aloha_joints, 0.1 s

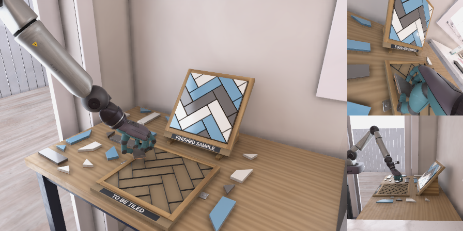R joints -4 46 -30 109 42 -2 -2, 528 -217 42, 2 1 -100, 61 -79 0, 21, tips 17 22 107, 17 71 108, 6 45 63, -10 43 56, -22 41 51. Torso joints 736. Base. Camera -106 -632 501, 84 38 -40, 41 -91 0
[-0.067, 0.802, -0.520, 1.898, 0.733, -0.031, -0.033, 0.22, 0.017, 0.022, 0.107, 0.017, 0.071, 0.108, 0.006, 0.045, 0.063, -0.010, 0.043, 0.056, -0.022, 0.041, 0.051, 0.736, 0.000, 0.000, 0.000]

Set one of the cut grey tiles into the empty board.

[-0.052, 0.811, -0.518, 1.920, 0.741, -0.047, -0.020, 0.06, 0.017, 0.027, 0.105, 0.018, 0.064, 0.106, 0.006, 0.045, 0.062, -0.010, 0.043, 0.055, -0.021, 0.041, 0.051, 0.736, 0.000, 0.000, 0.000]
